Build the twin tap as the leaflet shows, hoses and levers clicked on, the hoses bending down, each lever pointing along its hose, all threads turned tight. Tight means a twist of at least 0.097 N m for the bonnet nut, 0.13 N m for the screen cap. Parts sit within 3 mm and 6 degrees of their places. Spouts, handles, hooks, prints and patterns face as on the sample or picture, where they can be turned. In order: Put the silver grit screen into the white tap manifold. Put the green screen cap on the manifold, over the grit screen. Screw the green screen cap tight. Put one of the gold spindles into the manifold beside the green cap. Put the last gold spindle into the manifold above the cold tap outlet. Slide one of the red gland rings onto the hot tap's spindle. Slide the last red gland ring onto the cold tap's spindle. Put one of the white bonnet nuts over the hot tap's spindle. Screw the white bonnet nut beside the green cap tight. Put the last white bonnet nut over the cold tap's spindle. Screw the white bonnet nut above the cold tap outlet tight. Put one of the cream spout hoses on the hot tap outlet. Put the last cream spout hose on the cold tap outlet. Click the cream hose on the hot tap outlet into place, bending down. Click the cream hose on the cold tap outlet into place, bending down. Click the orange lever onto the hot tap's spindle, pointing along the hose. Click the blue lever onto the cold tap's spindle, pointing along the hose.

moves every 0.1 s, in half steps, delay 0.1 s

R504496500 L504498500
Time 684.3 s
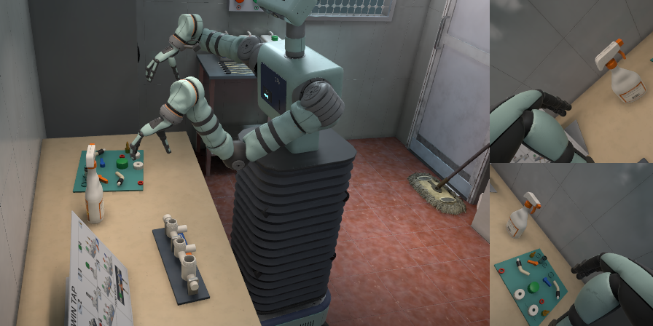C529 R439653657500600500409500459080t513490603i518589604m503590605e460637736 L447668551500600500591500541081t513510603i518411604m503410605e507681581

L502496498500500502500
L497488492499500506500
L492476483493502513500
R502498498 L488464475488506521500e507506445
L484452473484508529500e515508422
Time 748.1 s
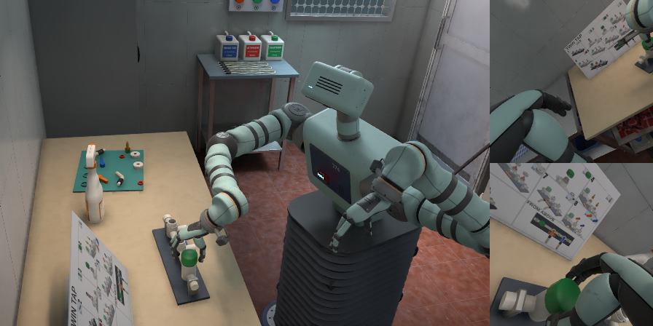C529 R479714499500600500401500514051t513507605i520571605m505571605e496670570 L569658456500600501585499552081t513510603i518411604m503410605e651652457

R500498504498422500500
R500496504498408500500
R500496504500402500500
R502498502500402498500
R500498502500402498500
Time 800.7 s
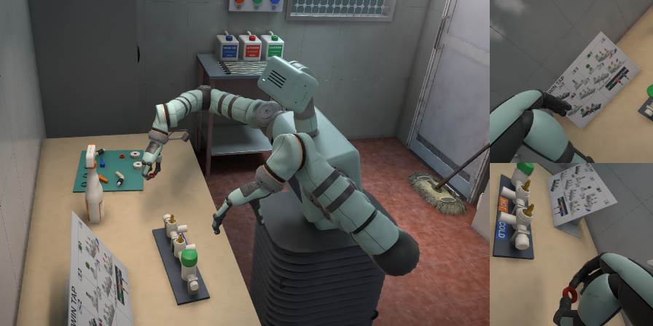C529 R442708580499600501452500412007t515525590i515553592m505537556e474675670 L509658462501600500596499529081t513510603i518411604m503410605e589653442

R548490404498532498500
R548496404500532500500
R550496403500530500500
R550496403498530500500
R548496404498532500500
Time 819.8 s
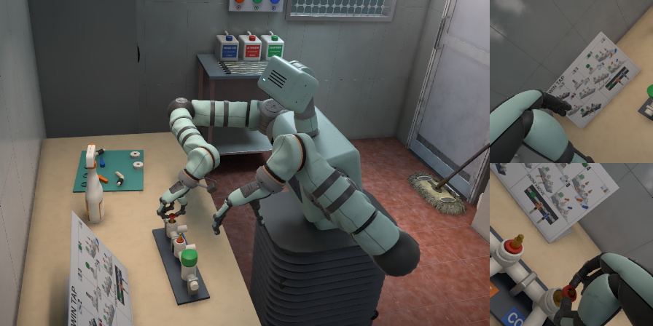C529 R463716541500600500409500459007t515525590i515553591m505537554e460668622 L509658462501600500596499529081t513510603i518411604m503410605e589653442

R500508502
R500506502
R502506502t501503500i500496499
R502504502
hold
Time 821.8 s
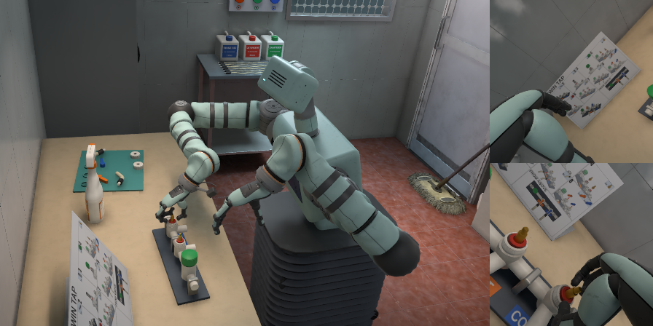C529 R463719541500600500409500459015t514520591i514558591m505537561e460670622 L509658462501600500596499529081t513510603i518411604m503410605e589653442

R502484502
R502466502
R502450504
R500438504m500500501
R500436502
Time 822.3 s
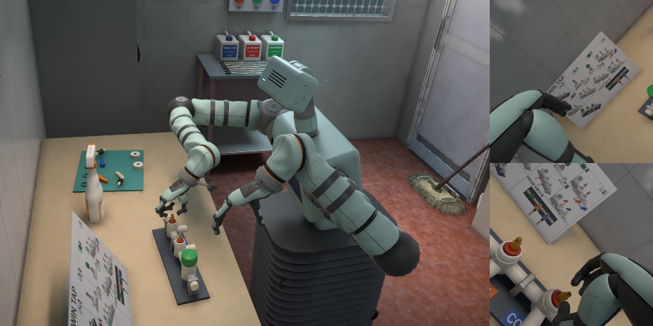C529 R463713541500600500409500459015t514520591i514559591m505537561e460665622 L509658462501600500596499529081t513510603i518411604m503410605e589653442

R502448502
R502464502
hold
R500494502
hold
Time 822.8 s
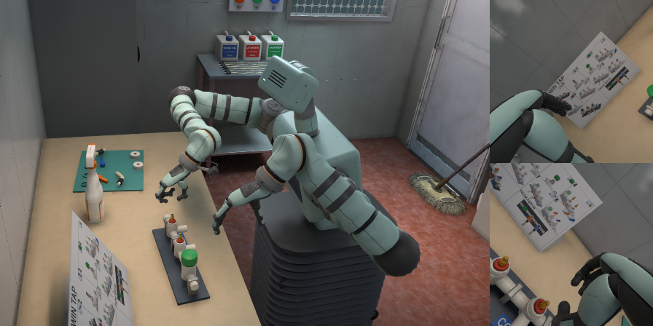C529 R463702541500600500409500459015t514520591i514559591m505537562e460657622 L509658462501600500596499529081t513510603i518411604m503410605e589653442

R502496502
hold
Rt500498503i500504505m500500504
Rt500491510i501513512m499503518
Rt501479513i502523513m499521536
Rt500475509i503522507m500541536
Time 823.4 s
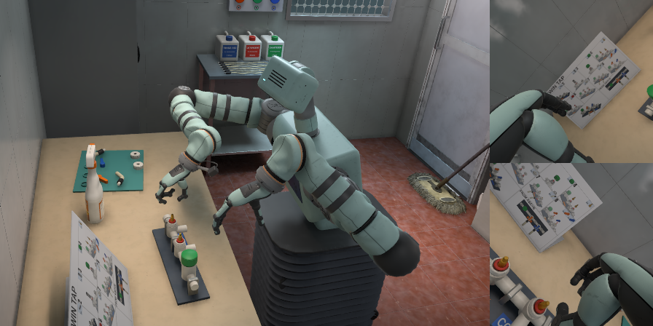C529 R463702541500600500409500459021t514517595i514564598m505536569e460657622 L509658462501600500596499529081t513510603i518411604m503410605e589653442

Rt499480503i505515501m501548523
Ri504507499m501531507
Rt499496499m501517500
hold
hold
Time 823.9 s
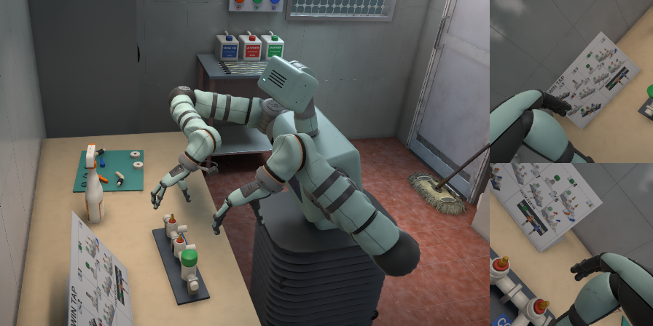C529 R463702541500600500409500459080t513491604i519589604m505586606e460657622 L509658462501600500596499529081t513510603i518411604m503410605e589653442

R497498514500498500500t500501500m500499500
R490498529500494500500t500502501i500498501m500497500
R482496548500486500500t500504501i500497501m500496500
R474496566500480500500t500507502i500495502m500495501
R467498583500476500500t500507500i500496500m500496500e513536607
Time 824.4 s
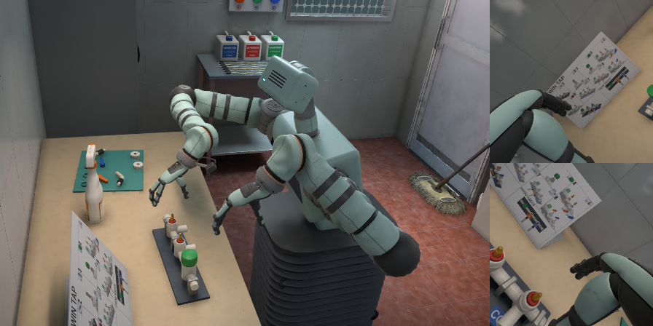C529 R460702547500600500411500454080t513492604i520587605m506587605e460659630 L509658462501600501596499529081t513510603i518411604m503410605e589653442

R462498594500474500500i500493500m500493500e526536618
R460498598500472500500i501492499m500496499
R460498598500472500500t499504500m500494500
R460500598500472500500t499506500i500494499m500495500
R458502598502472500500t500506500m500495500
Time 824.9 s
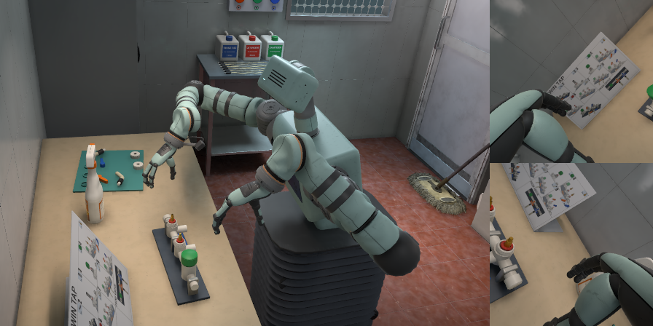C529 R449702571500600500425500433064t513500604i520576605m505579605e469666662 L509658462501600500596499529081t513510603i518411604m503410605e589653442

R460506598502472500500t500505500i500496500m500495500
R460510596500472500500t500502500i500499500m500499500
R460514596500472500500t500506500i500496500m500497500
R460514596502472500500t500501500i500499500m500499500
R460514596502472502500t500505500i500497500m500497500
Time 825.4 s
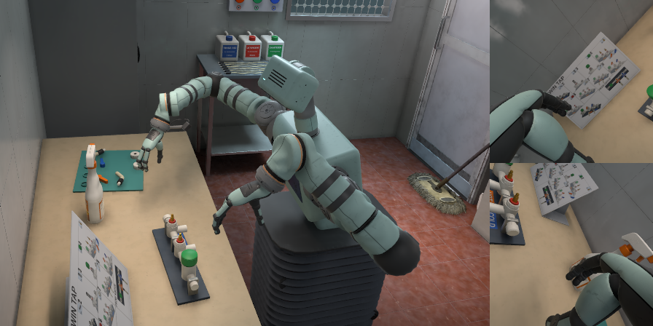C529 R438705598501600499445500416052t513507604i520571605m505573605e485664682 L509658462501600500596499529081t513510603i518411604m503410605e589652442

R460516596500472502500t500499500i500501500m500499500
R460516596500470500500m500499500
R462514594502470500500
R462516594502472502500
R464518591502474502500
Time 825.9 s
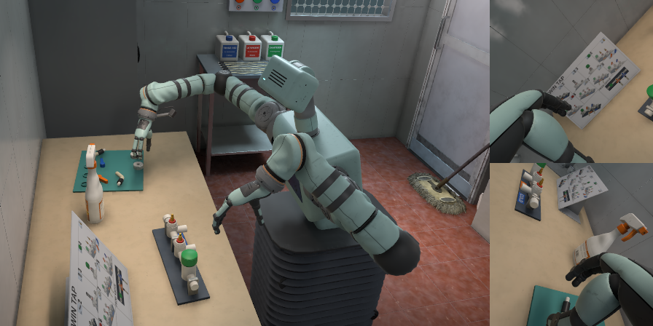C529 R426709624501600499470500405050t513508604i520570605m505571605e491665687 L509658462501600500596499529081t513510603i518411604m503410605e589652442

R470524577502476500500
R477530558502480500500
R485534537502488502500
R494534519502494502500
R501526506
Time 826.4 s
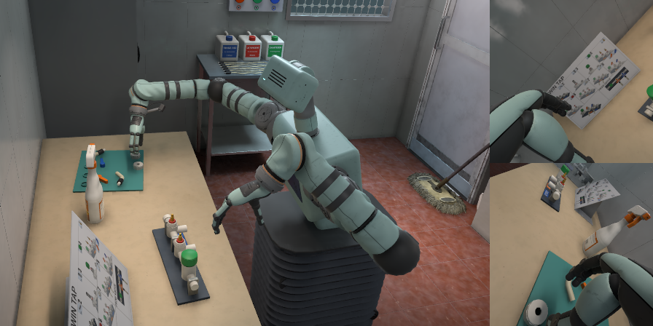C529 R418717643500600499488499401050t513508604i520570605m505571605e488672685 L509658462501600500596499529081t513510603i518411604m503410605e589652442

R502516500502498500500
hold
R502500500
hold
hold
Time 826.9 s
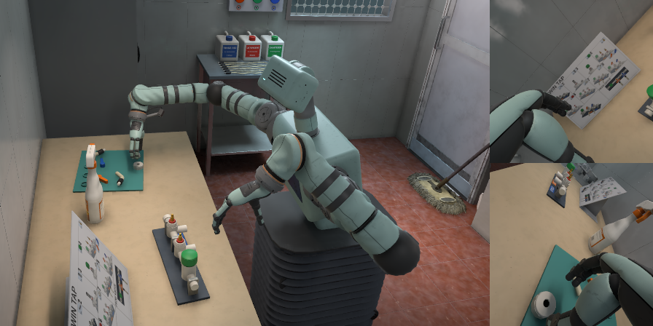C529 R417722644500600500490500401050t513508604i520570605m505571605e487675684 L509658462501600500596499529081t513510603i518411604m503410605e589652442

hold
hold
R504496498
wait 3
R502504500
R502514500
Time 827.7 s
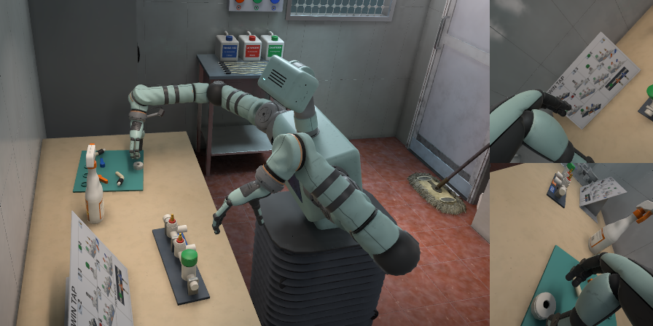C529 R417722644500600500490500401050t513508604i520570605m505571605e487674685 L509658462501600500596499529081t513510603i518411604m503410605e589652442

R502526500
R502536500
R502540500
R502538500
R502526498
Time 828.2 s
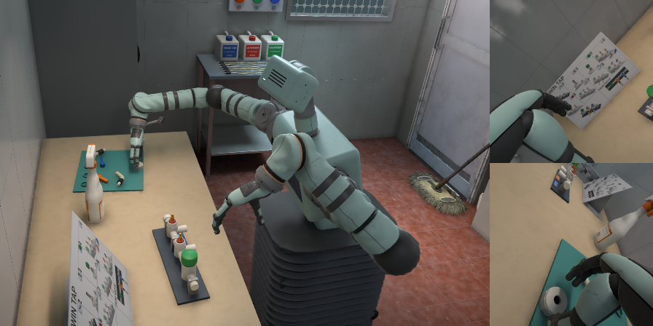C529 R417730644500600500490500401050t513508604i520570605m505571605e487679684 L509658462501600500596499529081t513510603i518411604m503410605e589652442

R502514500
R502506502
hold
R502496500500502500500
hold
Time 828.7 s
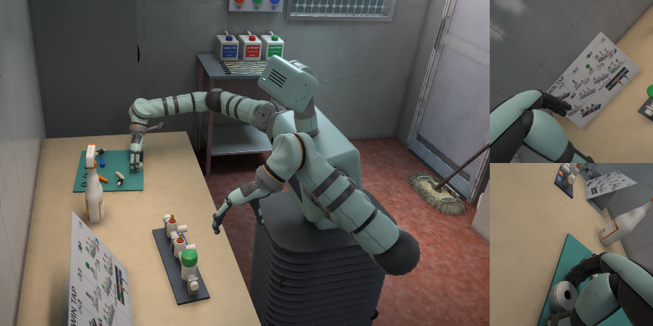C529 R417735644500600500490500401050t513508604i520570605m505571605e487681683 L509658462501600500596499529081t513510603i518411604m503410605e589652442

hold
Rt500503500i500497500m500497500
Rt500505500i500495500m500495500
Rt500505500i500495500m500495500
Rt500505500i500495500m500495500
Rt500504500i500495500m500495500
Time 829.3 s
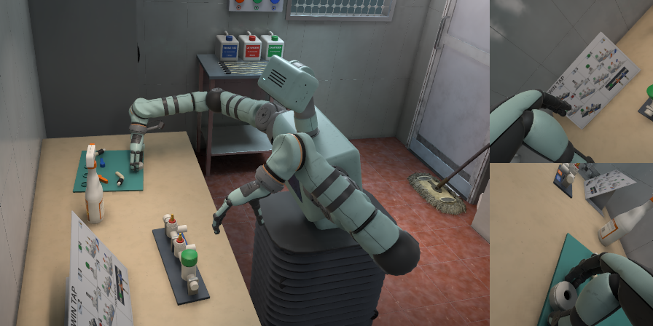C529 R417735644500600500489500401042t513512604i520566605m505567605e487681683 L509658462501600500596499529081t513510603i518411604m503410605e589652442

Rt500504500i500495500m500495500
Rt500504500i500495500m500495500
Rt500504500i500495500m500495500
Rt500501500i500499500m500499500
Rt501508499i500497499m500497499
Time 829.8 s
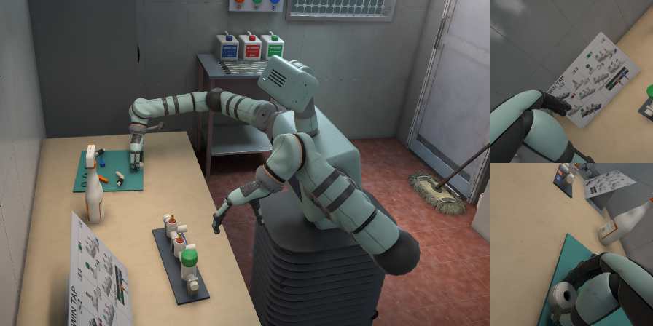C529 R417735644500600500489500401032t513515605i520560606m505560606e487681683 L509658462501600500596499529081t513510603i518411604m503410605e589652442

Rt501516497i499494499m500494498
Rt502520495i499491498m500492497
Rt501519495
Rt501514497
hold
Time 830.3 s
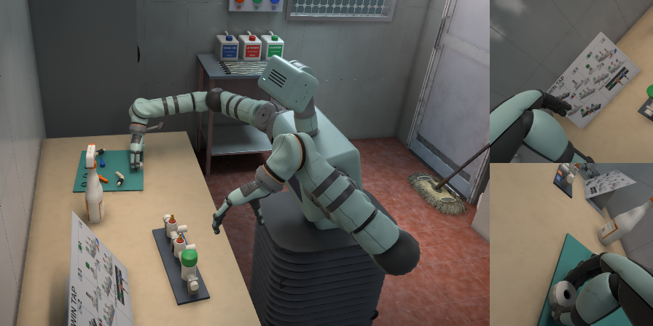C529 R417735644500600500489500401029t513518604i520560605m506560605e487681683 L509658462501600500596499529081t513510603i518411604m503410605e589652442

hold
R502492500m500493498
R502484500
R504466500
R504450500
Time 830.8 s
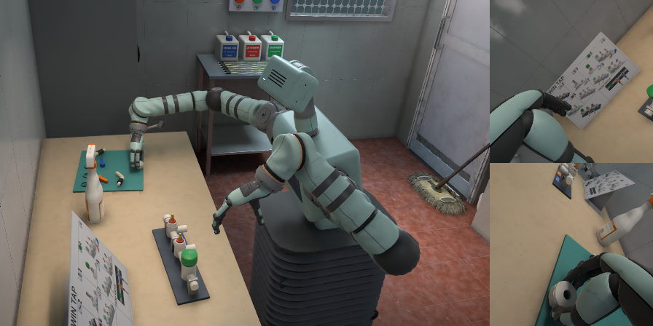C529 R417733644500600500489500401030t513517604i520560605m506560605e487681683 L509658462501600500596499529081t513510603i518411604m503410605e589652442

R505438492500496500500e496468500
R510432479500492500500
R519436460500486500500
R527444441500480500500
R534456425500472500500t501515497
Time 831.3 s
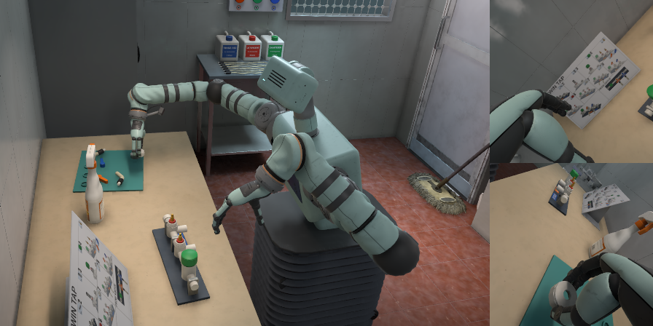C529 R420717637500600501497501400030t513517604i520560605m506560605e487673684 L509658462501600500596499529081t513510603i518411604m503410605e589653442

R539464414498468500500
R540468408498466498500
R540468408500466498500t501517496i499490498m499492498
R542468408500466500500t501515497i499491498
R542468408498468500500t501514497i499492498m499493498
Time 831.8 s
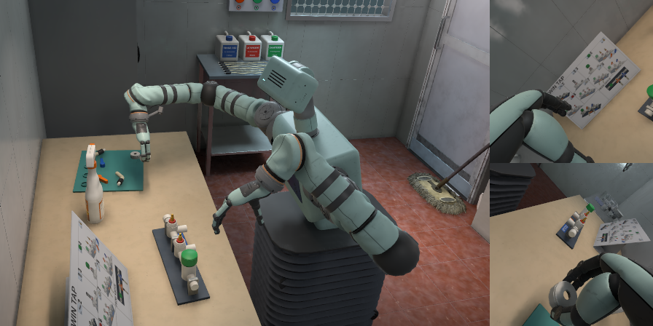C529 R430708613500600501528501404029t513517604i520560605m505559605e480673678 L509658462501600500596499529081t513510603i518411604m503410605e589653442

R542470408498468500500m500493498
R542474408498466500500
R542482408500466500500
R540488406500466500500
R542492406498466498500
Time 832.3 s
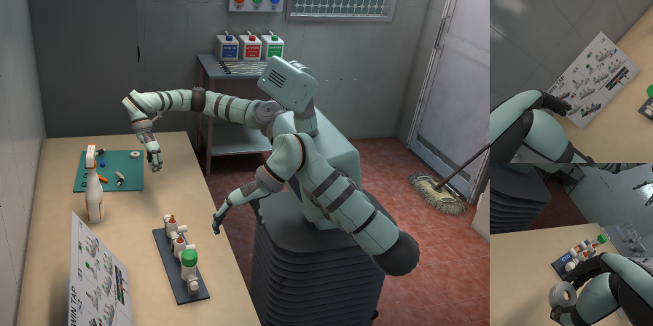C529 R442702587499600501557501418030t513517605i520559605m505559605e470674663 L509658462501600500596499529081t513510603i518411604m503410605e589653442

R542496406498466498500t501515497
R542496406498466500500t501517496i498491498m500492498
R544496406498466500500t502519495i498490498m500491497
R544496406500466500500t502520495i499489498
R542498406500464500500
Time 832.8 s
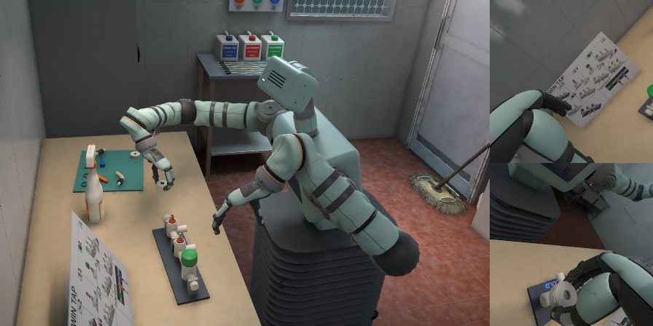C529 R453701560500600501581500441029t513517604i520560605m506559605e461675639 L509658462501600500596499529081t513510603i518411604m503410605e589653442

R542498406498466500500i499489497
R542498408498466502500
R542496408498466502500
R543496410498466500500
R539502418498470500500
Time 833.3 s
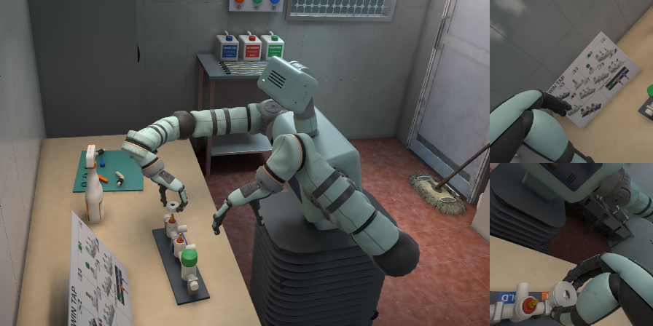C529 R465702534500600501596500471029t513517604i521559605m506559605e462673608 L509658462501600500596499529081t513510603i518411604m503410605e589653442

R532510431498476500500
R522516452498482500500
R514520473498488502500
R507518489
R502514500t501517496i498491498m499492498
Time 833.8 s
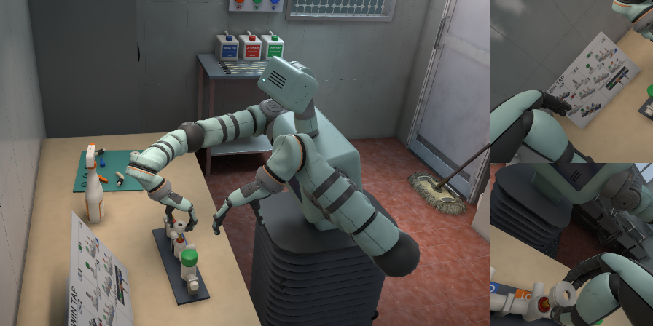C529 R472706519500600501599500490029t513517604i521559605m506559605e471672586 L509658462501600500596499529081t513510603i518411604m503410605e589653442

Rt501514497i498492498m499494498
hold
hold
hold
hold
R503498506
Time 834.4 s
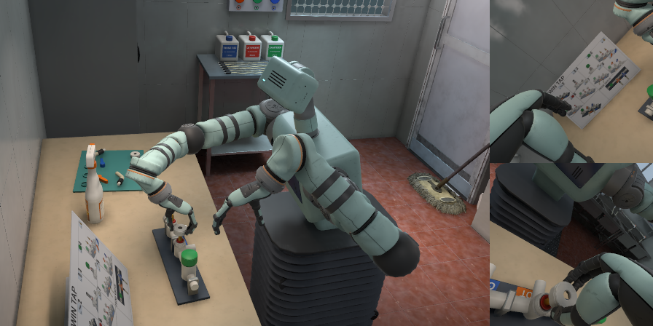C529 R471708519500600500599500489030t513517604i520560605m505559605e471673586 L509658462501600500596499529081t513510603i518411604m503410605e589653442

hold
hold
hold
R502498504
R503502506
R501504506
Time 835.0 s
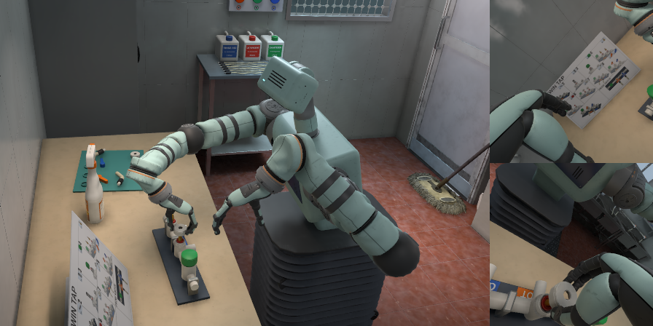C529 R472708519500600500599500489030t513517604i520560605m505559605e471673587 L509658462501600500596499529081t513510603i518411604m503410605e589653442

R500506504
R502508504
R502508504
R502506502
R502506502
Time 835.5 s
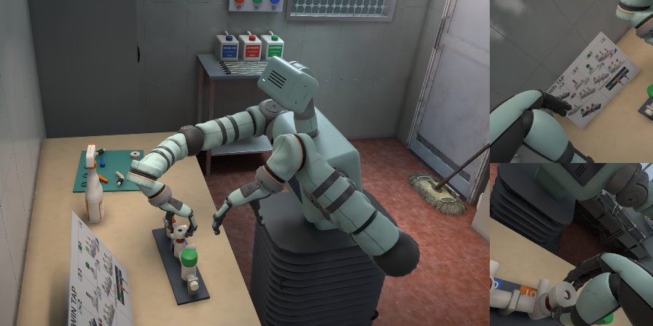C529 R471711520500600500599500489030t513517604i520560605m505559605e470675587 L509658462501600500596499529081t513510603i518411604m503410605e589653442

R502508504
R502508504
R502508504
R502508502
R502508502
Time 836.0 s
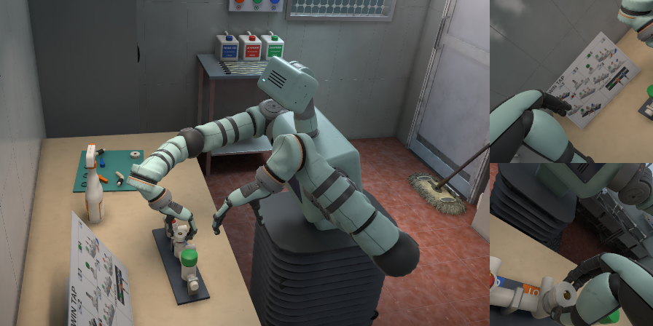C529 R471714520500600500599500489030t513517604i520560605m505559605e471677587 L509658462501600500596499529081t513510603i518411604m503410605e589653442

R502506504t500514497
R502506504
R502506502
R502504502
hold
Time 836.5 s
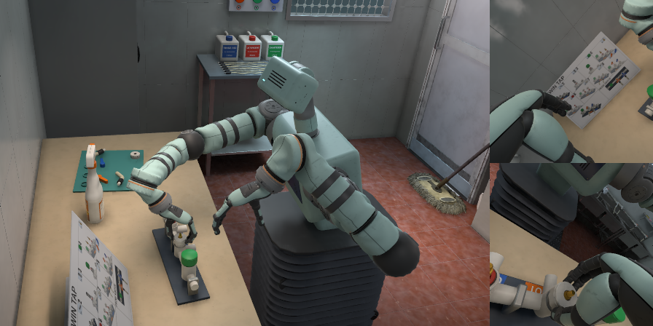C529 R471717519500600500599500489030t512517604i520560605m505559605e471679587 L509658462501600500596499529081t513510603i518411604m503410605e589653442

hold
R502496502500522500500
R500498504500546500500
R500498504500568500500t500514497i500493498m501494498e473518562
R500496504500586500500
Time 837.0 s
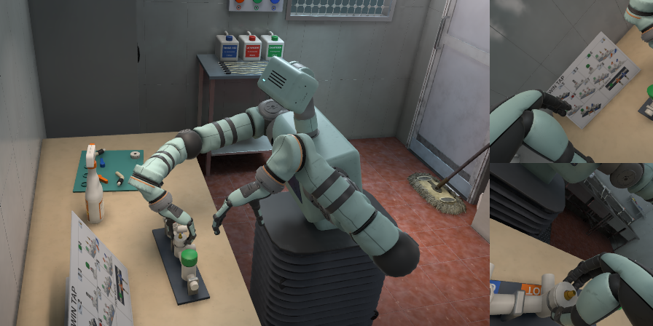C529 R471717519500600501594501466030t512517604i520559605m505559605e469681592 L509658462501600500596499529081t513510603i518411604m503410605e589653442

R500498502498592500500t501516497i499492499m500493498
R500498502498594500500t502517496i499491498
R500496504498594500500t502518496m499492497
R500498504498594500500
R500498504500594500500
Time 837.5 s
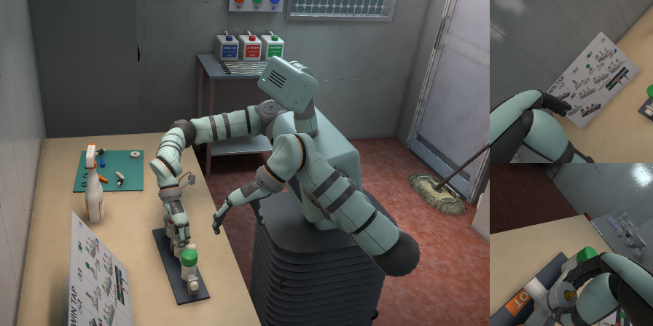C529 R471717519499600501534501406029t512517604i521559605m505559605e462682611 L509658462501600500596499529081t513510603i518411604m503410605e589653442

R500496504500594500500t502517496
R500498504498594500500e499474490
R500498504498594500500
R500496504500594500500
R500496504502594502500
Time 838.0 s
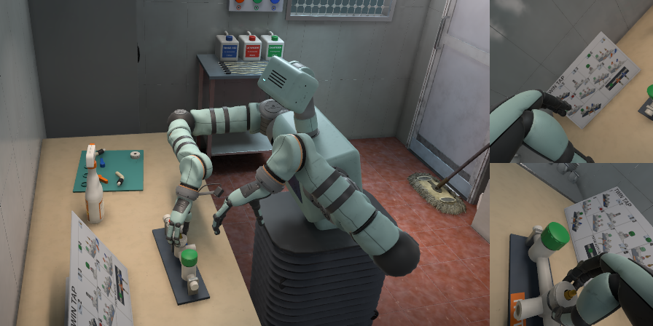C529 R471717520501600500448500415029t512518604i521560605m505560605e461674613 L509658462501600500596499529081t513510603i518411604m503410605e589653442

R502498502502594502500
R502496504500592502500t502513497i498492498m500494498
R500496504500576502500t501504500i499498500m500498500
R500496502502556502500t500499500i500501500m500501500
R500496504502532502500t499499500i501501500
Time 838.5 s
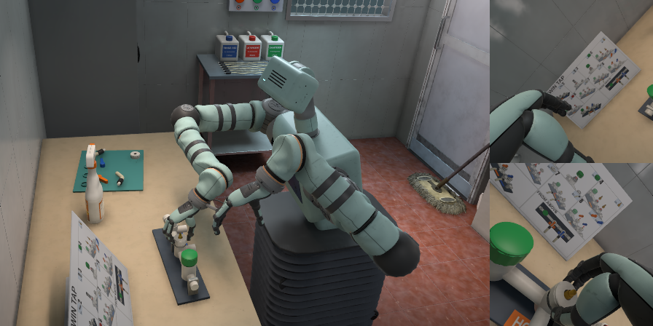C529 R471717520501600499403500478031t513516605i520560605m505560605e466661596 L509658462501600500596499529081t513510603i518411604m503410605e589652442

R500496504500508502500t499499500i501502500m500502500
R500496502500480500500t500498500i500502500m500503500
R502498502500454500500t500495500i500506500m500506500
R502498504500432500500i499506500m500506500
R502496504500414500500
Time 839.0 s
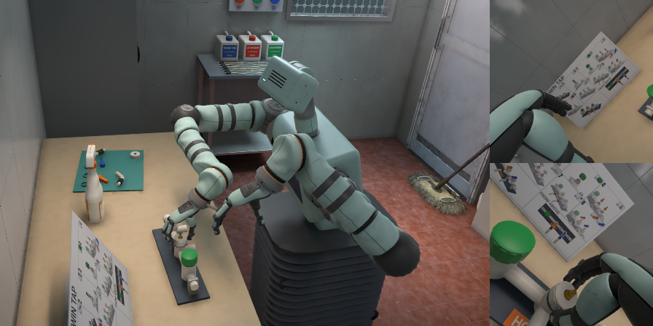C529 R471717520500600500407500463040t512512605i521565605m505565605e466662596 L509658462501600500596499529081t513510603i518411604m503410605e589652442

R500496502500408500500
R500498502498406500500
R502498502498406498500
R500498502500406498500t501500500
R500496502500406500500
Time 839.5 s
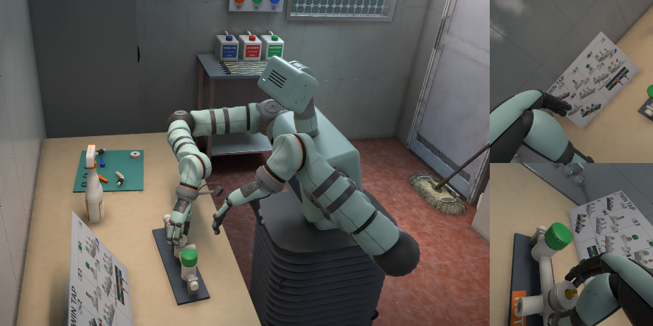C529 R471717520500600501469501405045t512510605i520568605m505568605e461675613 L509658462501600500596499529081t513510603i518411604m503410605e589653442

R502496502498406498500
R500496502498406498500
R500496500498406500500
R502496500500406500500
R504498502500406500500
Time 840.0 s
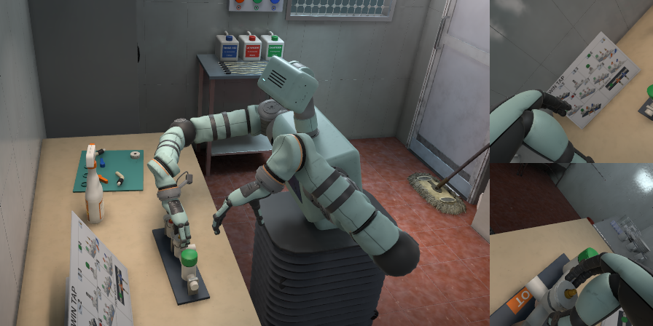C529 R471717520500600501554500416045t513510605i520568605m505568605e462681611 L509658462501600500596499529081t513510603i518411604m503410605e589653442

R504496502498404500500
R502496502498408500500t500503500i500497500m500497500
R502496502500424502500t500505500i500495500m500495500
R502498504500444502500t500505500i500495500
R502498504500470502500t500505500i500495500m500495500
